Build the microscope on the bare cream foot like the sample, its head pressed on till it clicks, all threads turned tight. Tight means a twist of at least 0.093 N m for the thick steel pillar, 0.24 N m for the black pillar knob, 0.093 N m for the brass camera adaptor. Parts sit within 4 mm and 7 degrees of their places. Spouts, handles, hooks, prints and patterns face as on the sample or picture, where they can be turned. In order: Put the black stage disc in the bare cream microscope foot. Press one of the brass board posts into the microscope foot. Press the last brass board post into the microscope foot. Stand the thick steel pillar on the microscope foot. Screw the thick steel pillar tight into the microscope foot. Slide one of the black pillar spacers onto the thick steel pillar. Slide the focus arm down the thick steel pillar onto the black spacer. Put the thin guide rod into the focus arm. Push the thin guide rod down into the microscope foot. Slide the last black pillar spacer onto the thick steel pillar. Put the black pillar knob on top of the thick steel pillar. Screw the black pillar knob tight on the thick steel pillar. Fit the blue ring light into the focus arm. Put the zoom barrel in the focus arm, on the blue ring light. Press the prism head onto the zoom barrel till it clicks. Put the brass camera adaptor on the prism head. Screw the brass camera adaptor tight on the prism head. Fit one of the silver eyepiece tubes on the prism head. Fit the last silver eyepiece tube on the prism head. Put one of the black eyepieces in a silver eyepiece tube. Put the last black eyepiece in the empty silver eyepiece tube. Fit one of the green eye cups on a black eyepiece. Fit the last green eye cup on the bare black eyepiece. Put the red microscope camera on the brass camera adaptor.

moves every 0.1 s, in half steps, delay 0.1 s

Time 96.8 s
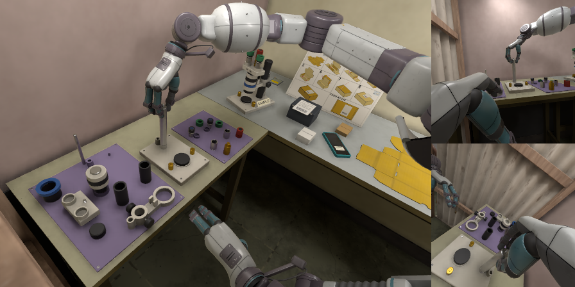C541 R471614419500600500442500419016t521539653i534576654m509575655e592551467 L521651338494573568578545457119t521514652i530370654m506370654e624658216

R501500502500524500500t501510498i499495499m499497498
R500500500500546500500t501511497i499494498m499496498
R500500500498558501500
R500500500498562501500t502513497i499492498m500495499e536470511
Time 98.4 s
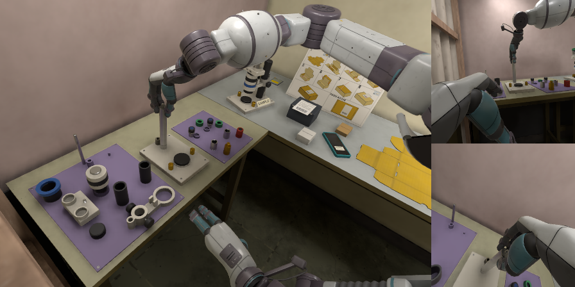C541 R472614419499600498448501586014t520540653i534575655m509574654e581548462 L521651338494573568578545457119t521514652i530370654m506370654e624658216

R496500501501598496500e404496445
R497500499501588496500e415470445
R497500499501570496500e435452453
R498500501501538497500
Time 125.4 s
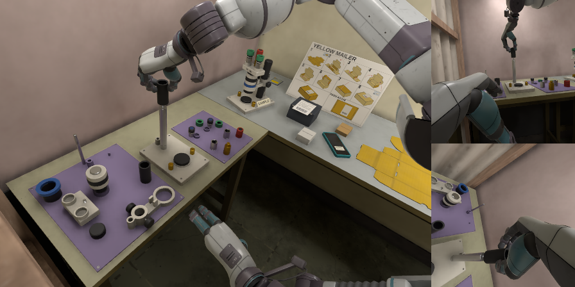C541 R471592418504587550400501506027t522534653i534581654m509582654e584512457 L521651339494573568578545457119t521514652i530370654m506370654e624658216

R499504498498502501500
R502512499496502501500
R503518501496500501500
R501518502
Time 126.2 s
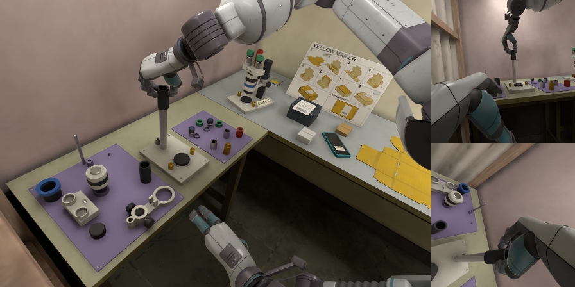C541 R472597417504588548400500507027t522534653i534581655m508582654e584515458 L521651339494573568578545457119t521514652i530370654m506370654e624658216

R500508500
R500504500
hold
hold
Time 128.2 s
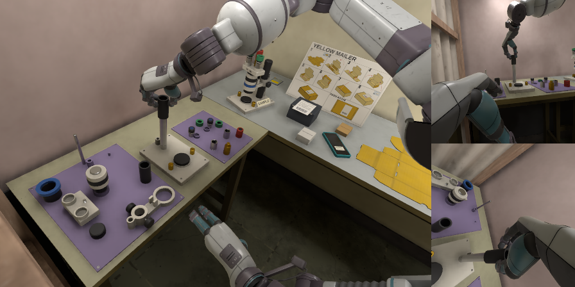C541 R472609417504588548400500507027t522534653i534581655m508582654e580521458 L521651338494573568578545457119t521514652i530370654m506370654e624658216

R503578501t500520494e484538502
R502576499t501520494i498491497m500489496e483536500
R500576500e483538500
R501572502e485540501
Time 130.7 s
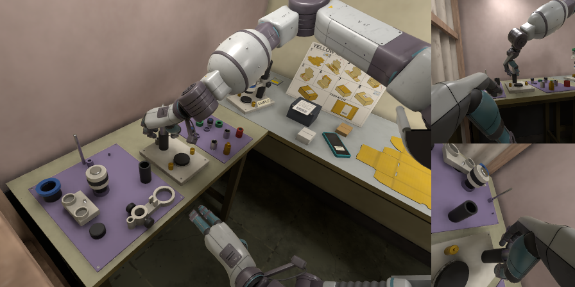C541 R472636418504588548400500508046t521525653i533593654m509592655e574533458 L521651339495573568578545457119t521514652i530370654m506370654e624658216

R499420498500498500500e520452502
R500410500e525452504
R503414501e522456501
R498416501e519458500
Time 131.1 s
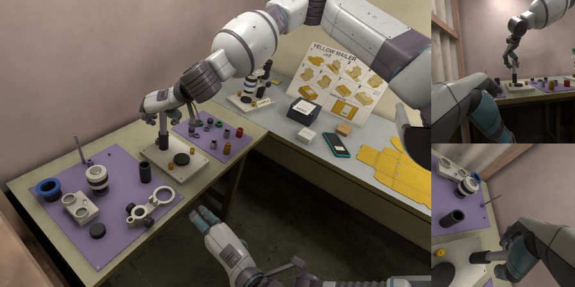C541 R472619417503588548400500507046t521525653i533591654m509592655e579524458 L521651338494573568578546457119t521514652i530370654m506370654e624658216

R499432498499500498500e517466500
R498442501e515470499
R500456500
R500472500
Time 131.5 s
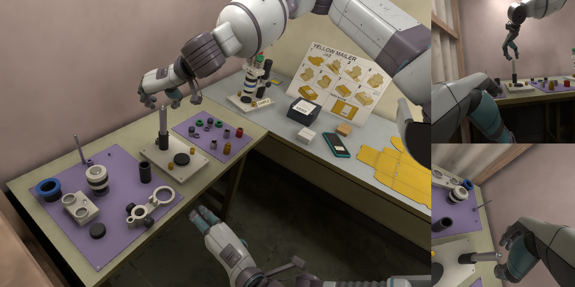C541 R472605418503588548400500507046t521525653i533591654m509592655e582518458 L521651339495573568578545457119t521514652i530370654m506370654e624658216

R500482500
hold
R500498500
hold
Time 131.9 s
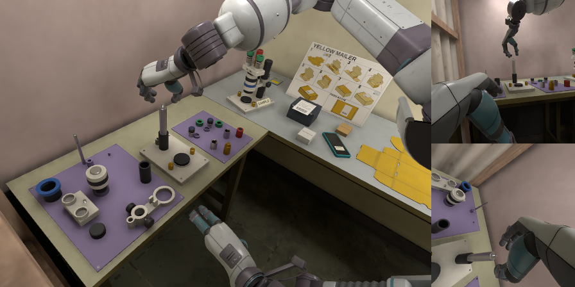C541 R472602417504588548400500507046t521525653i533591654m509592655e583517458 L521651339494573568578545457119t521514652i530370654m506370654e624658216

hold
R500492494
R501484485497502499500
R501492468494506500500
R501510449492510501500e469500483
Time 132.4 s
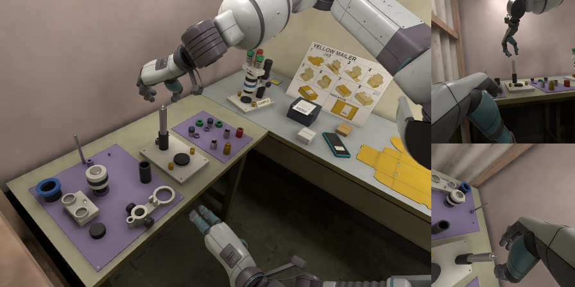C541 R472600415504588547400500508046t521525653i533591654m509592655e581516457 L521651339494573568578545457119t521514652i530370654m506370654e624658216

R502532434487514500500e453508476
R501546425484518502500e446516472
R502554421480522503500e447526476
R504556422478526504500e447534476
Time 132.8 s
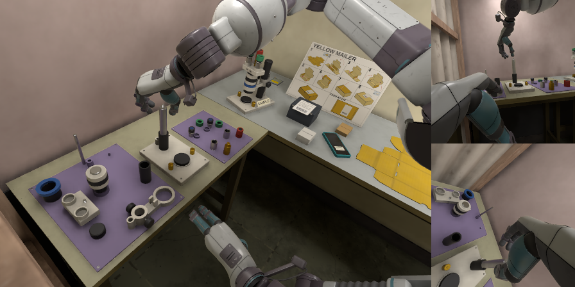C541 R472609399508593535402500522046t521525653i533591654m509592655e571519452 L521651338494573568578545457119t521514652i530370654m506370654e624658216

R503554425477526506500e452540479
R503552425475526509500e457540479
R505554424475526509500
R505554424477526508500
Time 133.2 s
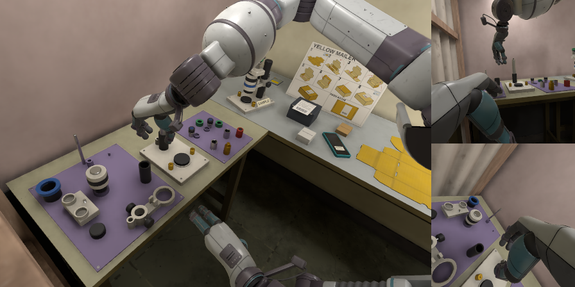C541 R473619384508598519408500538046t521525653i533591654m509592655e561528448 L521651339494573568578545457119t521514652i530370654m506370654e624658216

R506556421480526509500
R506558421482524509500e453552468
R506554426486518507500e456544467
R505550435489512506500e461540467
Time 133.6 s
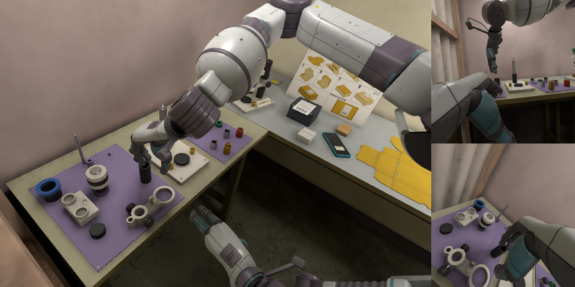C541 R473630367504600504416501554046t521525653i533591654m509592655e551539442 L521651339494573568578545457119t521514652i530370654m506370654e624658216

R504546450493508505500e470540475
R503542467e475530477
R500530483
R499522492
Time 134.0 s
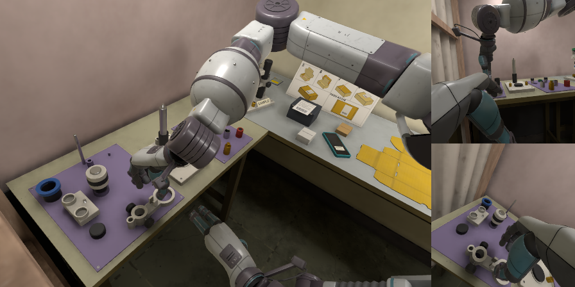C541 R473640357501600501419501558046t521525653i533591654m509592655e545545437 L521651339494573568578545457119t521514652i530370654m506370654e624658216

R499512498
hold
hold
hold
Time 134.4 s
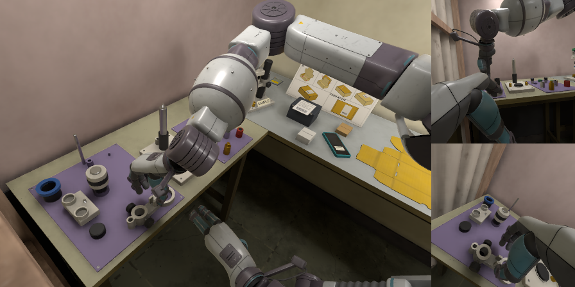C541 R473642357501600501419501558046t521525653i533591654m509592655e545546437 L521651339494573568578545457119t521514652i530370654m506370654e624658216

R499510498
R501524497498500501500
R502538499
R500544500e496524495
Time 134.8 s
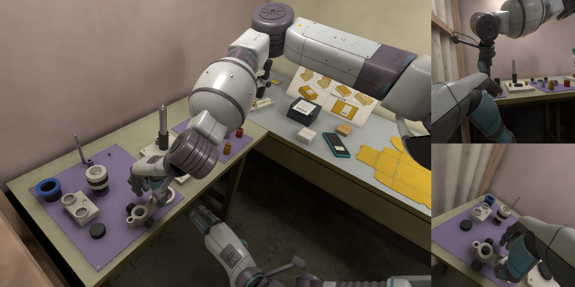C541 R473646357501600500419501558046t521525653i533591654m509592655e545550437 L521651338494573568578545457119t521514652i530370654m506370654e624658216

R499546498e493522492
R499538498
R502528499
R500514500
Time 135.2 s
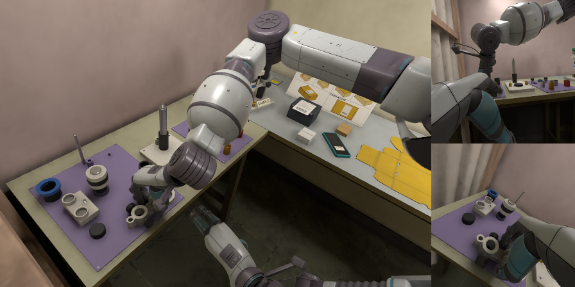C541 R473654356501600500419501558046t521525653i533591654m509592655e544554435 L521651338494573568578545457119t521514652i530370654m506370654e624658216

hold
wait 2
Rt500504500i500497500m500496500
Rt500505500i500496500m500495500
Ri500496500m500495500
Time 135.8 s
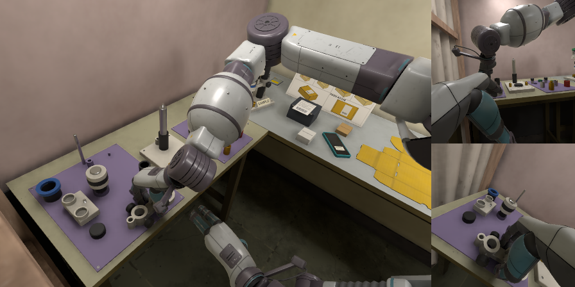C541 R473655356501600500419501558043t521526653i533590654m509590655e544555435 L521651339494573568578545457119t521514652i530370654m506370654e624658216

Rt500504500i500496500m500495500
Rt500504500i500496500m500495500
Rt500504500i500496500m500495500
Rt500504500i500496500m500495500
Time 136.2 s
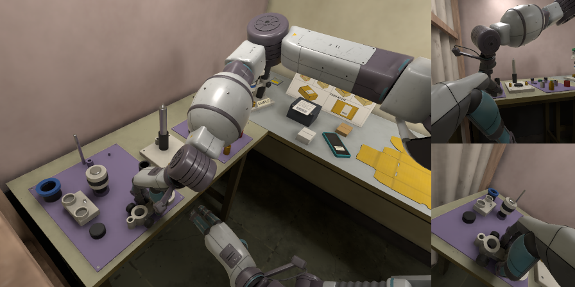C541 R473655356501600500419501558032t521531653i533585654m509583655e544555435 L521651339494573568578545457119t521514652i530370654m506370654e624658216

Rt500504500i500496500m500495500
Rt500504500i500496500m500494500
Rt500499500i500496501m500500499
Rt500502499i501500500m500498499
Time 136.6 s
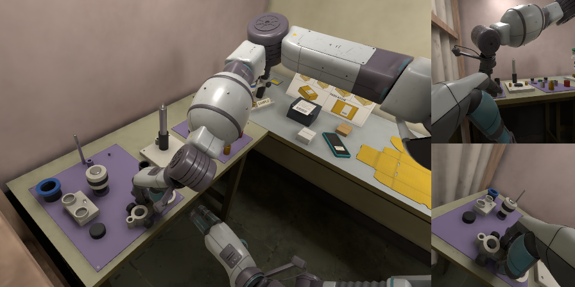C541 R473655356501600500419501558027t522532654i533580655m509579655e544555435 L521651339494573568578545457119t521514652i530370654m506370654e624658216

Rt501513497i500496499m499494498
Rt502525493i499492497m499489496
Rt503531490i498487496m499485494
R500494500
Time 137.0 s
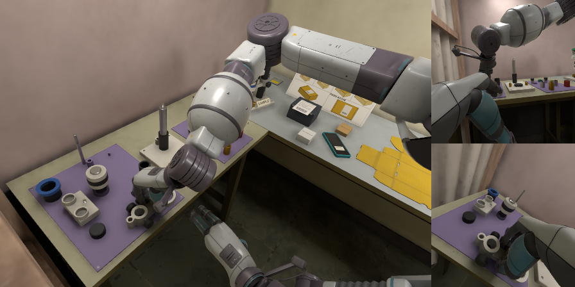C541 R473655356501600500419501558024t522535653i534580655m509579655e544555435 L521651339494573568578545457119t521514652i530370654m506370654e624658216

R500480500500502500500i498486496m499485494
R500460500500510500500e497476497
R501442502500520500500e493468492
R502430506500530500500e492470490
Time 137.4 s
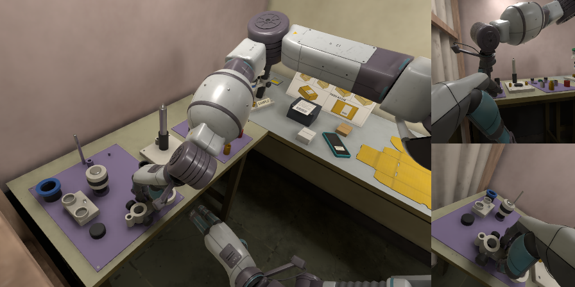C541 R473649356501600500421501562023t522535653i534580655m509579655e543551435 L521651339494573568578545457119t521514652i530370654m506370654e624658216

R502428512500536500500e492470490
R502430518500540500500
R502434523502540499500
R501436527502540499500
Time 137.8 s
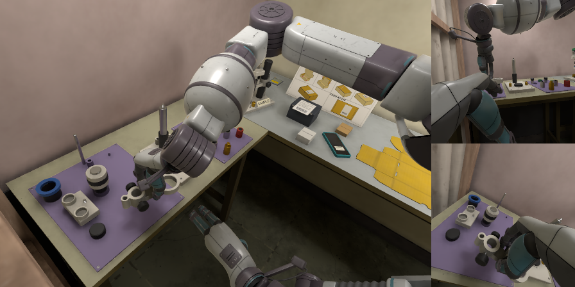C541 R474635359500600499440501580023t522535653i534580655m509579655e543546434 L521651339494573568578545457119t521514652i530370654m506370654e624658216

R502442531502538499500e499476496
R502446537502538499500e501460496
R504450541500538500500e504434494
R503452544500540500500e505414490
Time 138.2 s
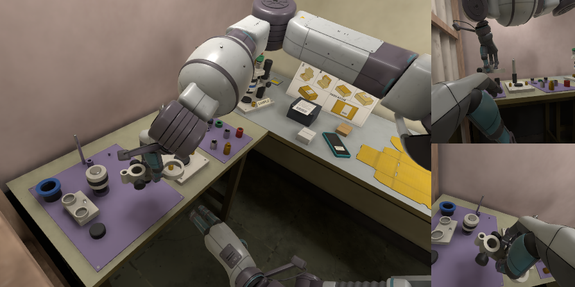C541 R475623366500600500464500593023t522535653i534580655m509579655e543537434 L521651339494573568578545457119t521514652i530370654m506370654e624658216

R503456545502540499500e506426492
R504462547501540497500e508436493 Le500502500
R503462552501540497500e514438497
R505468556501538497500e516440497
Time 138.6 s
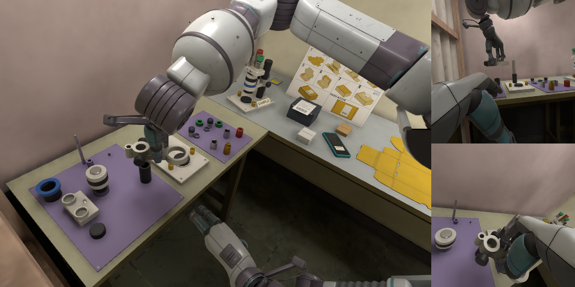C541 R476615376500600500493500600023t522535653i534580655m509579655e545523433 L521651338494573568578545457119t521514652i530370654m506370654e624658216

R505468557502538499500e518454502
R503468558502540499500e518460504
R504470560502540499500t501528491i498486495e516456498
R502470561502538499500e518464504
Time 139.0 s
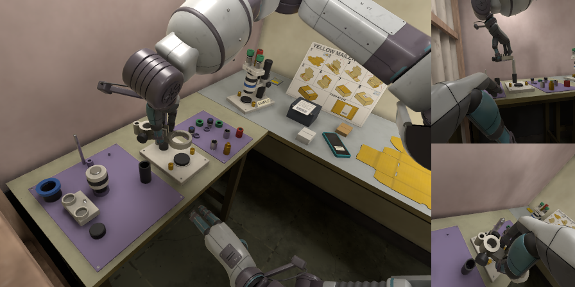C541 R478608390501600501524499597023t522535653i533580655m509579655e549514433 L521651339494573568578545457119t521514652i530370654m506370654e624658216

R505470562502538499500e520474510
R506470566500538500500e521468505
R506468570500538500500e523464505
R506474566502532499500e521482512
